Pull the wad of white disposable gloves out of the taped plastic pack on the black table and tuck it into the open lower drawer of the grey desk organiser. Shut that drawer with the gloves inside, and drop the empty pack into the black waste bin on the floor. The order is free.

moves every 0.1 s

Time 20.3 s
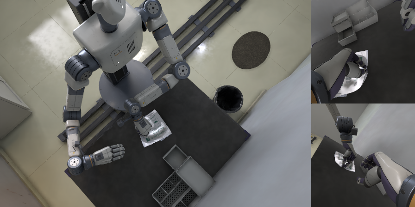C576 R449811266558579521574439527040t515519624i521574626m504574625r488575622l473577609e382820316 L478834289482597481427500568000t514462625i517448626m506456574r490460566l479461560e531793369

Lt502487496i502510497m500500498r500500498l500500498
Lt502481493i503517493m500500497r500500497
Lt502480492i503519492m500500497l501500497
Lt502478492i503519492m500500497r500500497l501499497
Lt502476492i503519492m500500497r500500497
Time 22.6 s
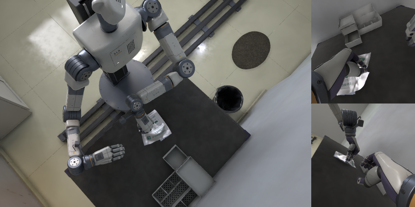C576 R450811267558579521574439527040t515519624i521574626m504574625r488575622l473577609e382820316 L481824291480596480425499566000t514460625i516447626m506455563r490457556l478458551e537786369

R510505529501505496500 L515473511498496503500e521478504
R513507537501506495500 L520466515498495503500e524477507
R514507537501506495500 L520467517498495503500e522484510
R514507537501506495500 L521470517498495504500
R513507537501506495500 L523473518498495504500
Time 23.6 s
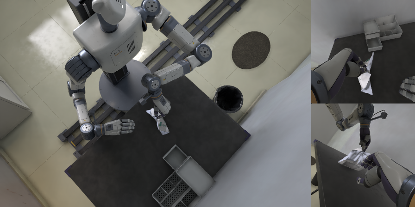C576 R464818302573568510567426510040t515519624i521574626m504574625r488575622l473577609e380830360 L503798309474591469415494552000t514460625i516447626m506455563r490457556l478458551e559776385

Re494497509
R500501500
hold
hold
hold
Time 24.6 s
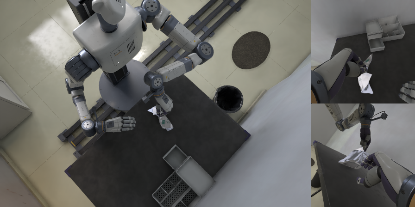C576 R464818304574567510566426509040t515519624i521574626m504574625r488575622l473577609e379829362 L505797310474591468414493551000t514460625i516447626m506455563r490457556l478458551e560776386

hold
hold
hold
hold
hold
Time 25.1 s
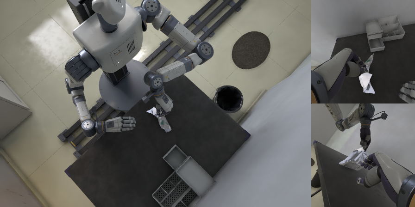C576 R464818304574567510566426509040t515519624i521574626m504574625r488575622l473577609e379829362 L505797310474591468414493551000t514460625i516447626m506455563r490457556l478458551e560776386

hold
hold
hold
hold
hold
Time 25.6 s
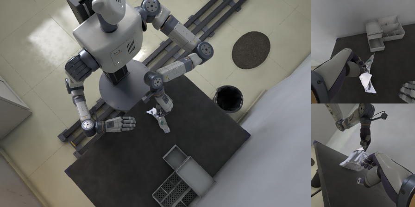C576 R464818304574567510566426509040t515519624i521574626m504574625r488575622l473577609e379829362 L505798310474591468414493551000t514460625i516447626m506455563r490457556l478458551e560776386

hold
hold
hold
hold
hold
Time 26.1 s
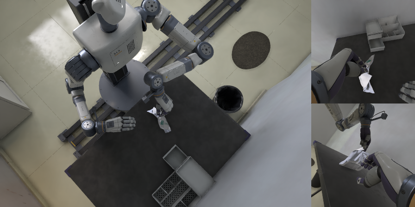C576 R464818304574567510566426509040t515519624i521574626m504574625r488575622l473577609e379829362 L505798310474591468414493551000t514460625i516447626m506455563r490457556l478458551e560776386

hold
hold
hold
hold
hold
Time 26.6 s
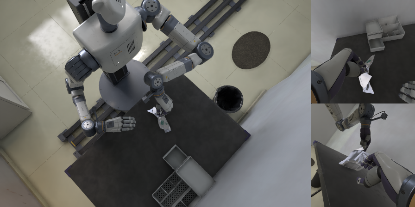C576 R464818304574567510566426509040t515519624i521574626m504574625r488575622l473577609e379829362 L505798310474591468414493551000t514460625i516447626m506455563r490457556l478458551e560776386

hold
hold
hold
R512505516500506499500t500505500i500495500m500495500r500495500l500495500e490494520
R524510531500512498500t501511498i500494499m500497499e482487537
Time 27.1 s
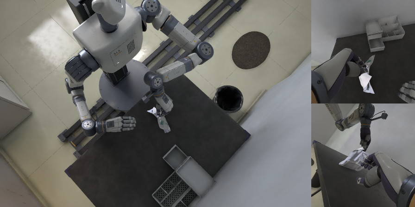C576 R466819306574567508566426507038t515520624i521573626m504573625r488574622l473576609e377828364 L505798310474591469414493551000t514460625i516447626m506455563r490457556l478458551e560776386

R529510535500513498500t500504500i500496500m500496500e481485537
R528508528500510498500t501514497i500492498m500496499e486487523
R527508521500508498500t499497501i500501500m500501500e491492513
R525508517500506499500t501511498i500494499m500497499e496496507
R523505513500504499500t499493502i500504501m500501501e499500499
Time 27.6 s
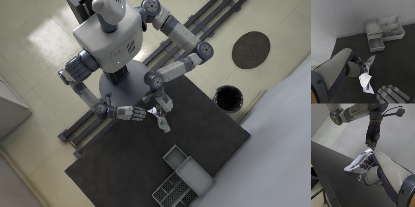C576 R480823318576565495565424496024t515529623i521567625m504570625r488570622l473572609e371823376 L505798310474591469414493551000t514460625i516447626m506455563r490457556l478458551e560776386

R522503510500503499500e500502492
R519503505e502504489
R515503502e504505489
R509502500e503503493
hold
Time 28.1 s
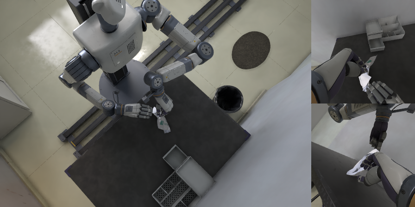C576 R489825321576564493564423494030t515525625i521569625m504570626r488570622l473572609e373825372 L505798310474591469414493551000t514460625i516447626m506455563r490457556l478458551e560776386

hold
hold
hold
hold
Rt500502500i500499500m500498500r500498500l500499500
R502501501t500506500i500495500m500494500r500495500l500495500e498500496
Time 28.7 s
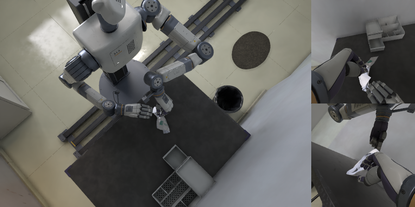C576 R489825321576564493564423494028t515525625i521569625m504569626r488569622l473572609e373825371 L505798310474591468414493551000t514460625i516447626m506455563r490457556l478458551e560776386

R503503501r500495500e497500493
R503502501t500506500i500495500m500494500r500495500l500495500e498500495
Rt500505500i500495500m500494500r500495500l500495500
Rt500505500i500495500m500494500r500495500l500495500
Rt500505500i500495500m500494500r500495500l500495500
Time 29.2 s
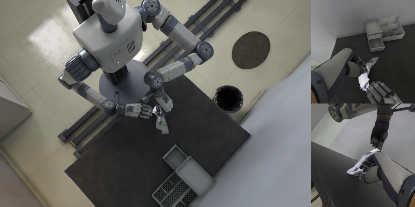C576 R490825321576564493564423494011t515534625i521561625m504559626r488561622l472563609e372825370 L505797310474591468414493551000t514460625i516447626m506455563r490457556l478458551e560776386

Rt500505500i500495500m500494500r500495500l500495500
Rt500505500i500495500m500494500r500495500l500495500
Rt500505500i500495500m500494500r500494500l500495500
R500501500500500501500t500505500i500494500m500494500r500494500l500495500 L500498500500501500500
R499502500500497504500t500506500i500494500m500494500r500494500l500495500 L501492500499503500500
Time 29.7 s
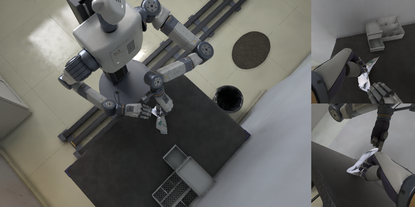C576 R490826321576565493565424494000t515541625i521554626m504550626r488553622l472556609e372825370 L505797310474591469415493552000t514460625i516447626m506455563r490457556l478458551e560776386

R499503499499493507500t500506499i500494499m500495499r500494500l500495500 L501485500499506499500
R499505498499492508500t500507499i500493498m500497499r500495500l500495500 L501481500499508499500
R499505498500492508500t501508497m500497498l501496500 L500481499500508499500
R499505499500491509500t502514495i499491497m501496498 L500480500499508499500e505487502
R499505499500491509500t502519492i498489496m501494497 L500481500499508499500e506486503
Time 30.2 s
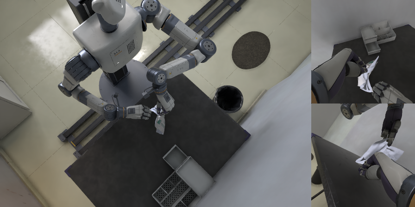C576 R489828321566575503575434505000t515543625i522551626m504548626r488547622l473549609e372826359 L505787310471591471423496563000t514460625i516447626m506455563r490457556l478458551e562771387

R500505499500492509500l500499500 L500481500499508500500
R500504500500493508500 L501482500500508500500
R500502500500495505500t501499500i500499500m500503500r500504500l500504500 L501488500
hold
hold
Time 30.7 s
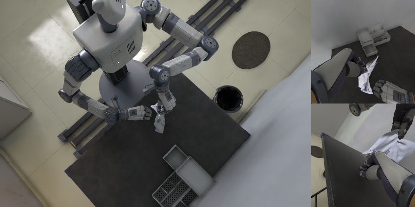C576 R489830321558581508580441512000t515542625i521552626m504550626r488550622l473552609e373827350 L505782310469591473428496570000t514460625i516447626m506455563r490457556l478458551e564767388

Rt500503499m500501499
R500500500m500500499
Rt501504499i499497499
Rt501504499
hold
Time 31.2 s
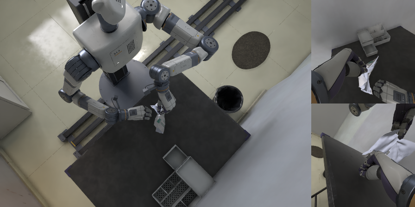C576 R489830321558581508580441512000t514542625i521552626m504551625r488551622l473553609e373827350 L505782310469591473428496570000t514460625i516447626m506455563r490457556l478458551e564767388

Ri500497499
hold
Rt501503499m500499500
Ri500498499
hold
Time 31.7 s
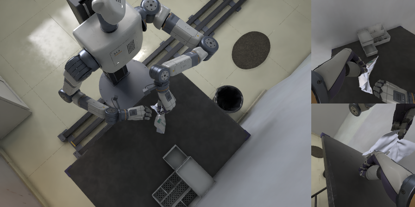C576 R489830321558581508580441512000t514543625i521552626m504550626r488551622l473553609e373827350 L505782310469591473428496570000t514460625i516447626m506455563r490457556l478458551e564767388

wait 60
Rt500503498
hold
R498496500498499499500t500502499i500498499r500501500
R492485501494495496500t500496500i500504500m500505500r500506500l499505500
R487474502490492494500t500487500i501515501m500512500r500514500l499512500
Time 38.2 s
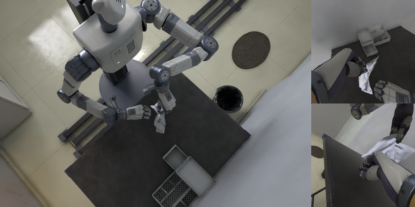C576 R487826321561579506577439519000t514541624i522554626m504552625r488554622l472555609e372826349 L505782310469591473428496570000t514460625i516447626m506455563r490457556l478458551e564767388

R487468503488491492500t500483500i501516500m500516500r500511499l500511500
R491467504488491492500i500512500m500513500r500509499l500508500
R497467505489491492500i499505499r500507500l501508500
R502470505490492493500t501498501
R506477504492493495500
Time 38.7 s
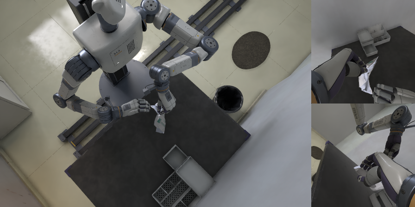C576 R485809323570571501564436542027t515525624i521568625m504568625r487568622l473570609e368823341 L505782310469591473428496570000t514460625i516447626m506455563r490457556l478458551e564767388

R510484503494495496500
R513494502496497498500
R515500501
R515504500
R513506499500500499500
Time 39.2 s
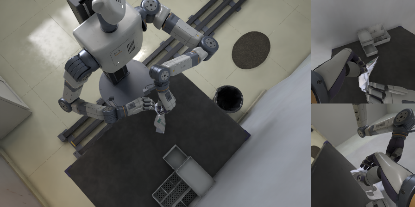C576 R492808324572570500561437548027t515526625i521568625m504568625r487568622l473570609e375825335 L505782310469591473428496570000t514460625i516447626m506455563r490457556l478458551e564767388

R510506500
R508505500
hold
R501501500
hold
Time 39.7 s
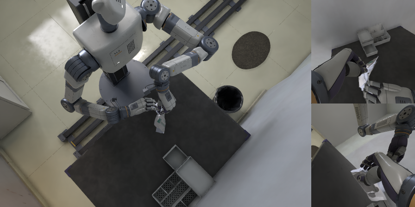C576 R494809324572569500561437548027t515526625i521568625m504568625r487568622l473570609e378827335 L505782310469591473428496570000t514460625i516447626m506455563r490457556l478458551e564767388

hold
R502500499t500508499i500495500m500495500r500495500l500495500
R504500498
Rm500495500r500495500l500495500
Rt500504500i500495500m500495500r500495500l500495500
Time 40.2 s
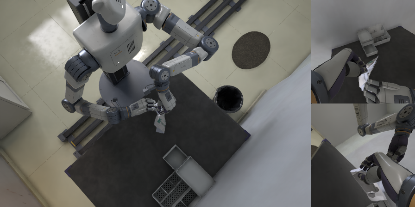C576 R495809323572569500561437548015t515533624i521563625m504563625r487563622l473565609e379827335 L505782310469591473428496570000t514460625i516447626m506455563r490457556l478458551e564767388

R500500500t500503500i500495500m500495500r500495500l500495500
Rt500503500i500495500m500495500r500495500l500495500
Rt500504500i500495500m500495500r500495500l500494500
Ri500495500m500495500r500495500l500494500
Rt500504500i500495500m500495500r500494500l500494500
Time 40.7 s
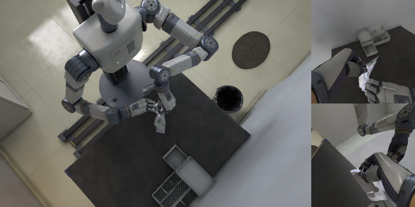C576 R496809323572569500561437548002t515538624i521556626m504555626r487555622l472556610e379827335 L505782310469591473428496570000t514460625i516447626m506455563r490457556l478458551e564767388

Rt500504500i500494500m500494500r500494500l500494500
Rt500504500i500494500m500494500r500494500l500494500
Rt500505500i500493499m500494500r500494500l500495500
Rt500507499
Rt500506499i499496499m500498499
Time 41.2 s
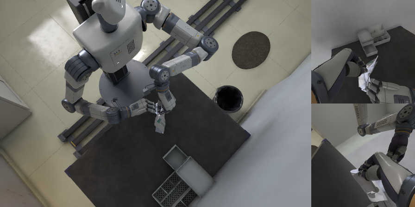C576 R496809323572569500561437548000t515539626i522551626m504549627r487547622l472549610e379827335 L505782310469591473428496570000t514460625i516447626m506455563r490457556l478458551e564767388

Rt501511497i499493498m500496498
Rt501517494i498489496m500495497
R499502500501500501500t502521491i498487495m501493496
R496506499502501502500
R492510497503502502500
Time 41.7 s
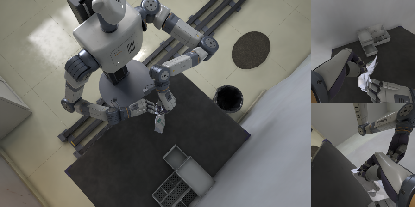C576 R494811323571570501562437546000t515539625i521551626m504548626r487547622l472549610e379827335 L505782310469591473428496570000t514460625i516447626m506455563r490457556l478458551e564767388

R491512497504503502500
R491513497504503503500
R493514496504503503500
R495514496504503503500
R496514496505503503500
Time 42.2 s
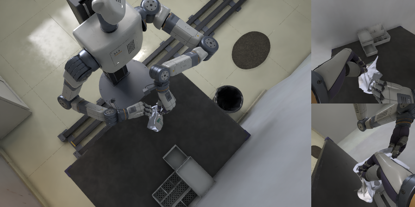C576 R491818321568574503567437538000t515539625i521550626m505548626r487547622l472549610e374825339 L505782310469591473428496570000t514460625i516447626m506455563r490457556l478458551e564767388

R497514496505503503500
R498515496505504503500
R499515496504504504500
R499515497504503504500
R500515496504503503500
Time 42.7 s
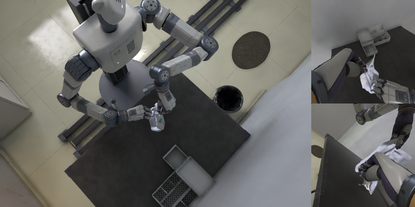C576 R489826319563577505573438529000t515539625i521550626m505548626r487547622l472549610e373825342 L505782310469591473428496570000t514460625i516447626m506455563r490457556l478458551e564767388

R500516496505503503500
R499514497504503503500
R499508498502502502500
Rt502521492
hold
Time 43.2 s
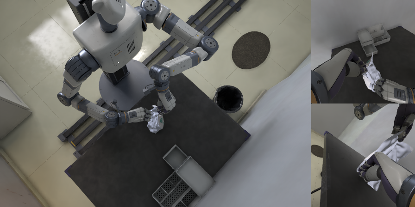C576 R489830318561579506576439523000t515539625i521550626m505548626r487547622l472549610e373826344 L505782310469591473428496570000t514460625i516447626m506455563r490457556l478458551e564767388

hold
hold
hold
R500501500t502519493i499490496m500496497r500502500l500501500
R500502499t501506497i500502500m499507500r499512501l498510501
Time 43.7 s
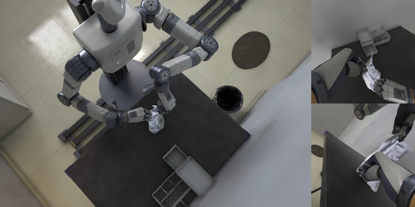C576 R489831318561579506576439523000t515539625i521550626m504549626r487548622l472549610e373826344 L505782310469591473428496570000t514460625i516447626m506455563r490457556l478458551e564767388

R499503499t500487500i500519502m499524502r499523501l498523501
R498502498t501478499i500527500m500526500r500526501l500524500
R494498494499501504500t501476500i500525498r501516499l501517499 L500498501
R491493490498501507500t500486500i500514498m500510499r501510499l501509499 L501496501
R489490487497501509500i500504499m500505499r500505499l501507499 L502496501
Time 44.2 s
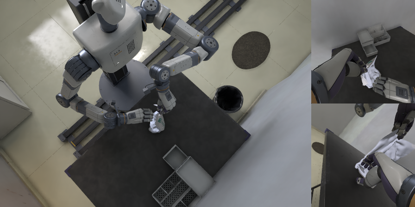C576 R487830316557582505579443523044t515517624i521577625m504575626r487574622l471575610e371825342 L505781310469591473428496570000t514460625i516447626m506455563r490457556l478458551e564767388

R488491486497501509500 L502496502
R488490486497501509500 L502496502
R488490487498501509500r500501500 L502496502
R488490486498501509500 L502496502
R489492487497501509500 L501496502
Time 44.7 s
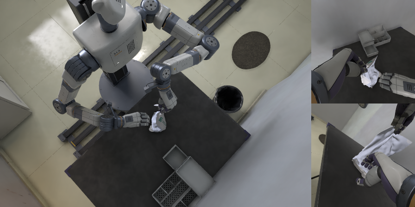C576 R479825308542591500588459524046t515516625i521577625m504578625r487578622l472580609e370821331 L507779311469591473428496570000t514460625i516447626m506455563r490457556l478458551e565766389

R493495492498501506500
R497498497 L500499500
hold
hold
hold
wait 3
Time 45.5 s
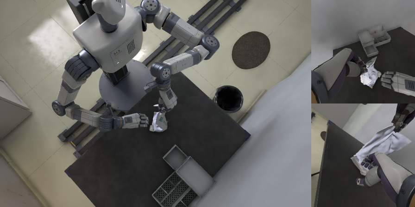C576 R478824306539592498590463524046t515516625i521577625m504578625r487578622l472580609e369820328 L507778311469591473428496570000t514460625i516447626m506455563r490457556l478458551e565765389

R503500498500501503500t500491499i500510500m500509500r500510500l500509500 L505499502
R507500495499503505500t500488499i500512500m500512500r500512500l500512499 L510499504
R509500493498503506500t500489500 L514498505
R509499493499504507500 L514498506
R508499493499504507500 L513498506
